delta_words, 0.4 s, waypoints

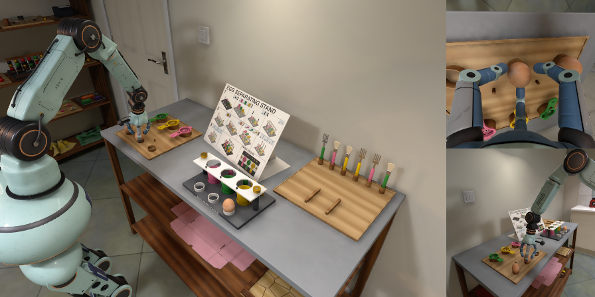R -433 728 1233, -19 96 20, -21 -24 95, 50, tips 0 -33 146, 29 17 146, -28 16 146. Base. Camera 1596, -1 55 83, 100 2 0

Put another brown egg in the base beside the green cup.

R down 5 tipaway 0 close 3t500503500i496497500m503499500 B500500500
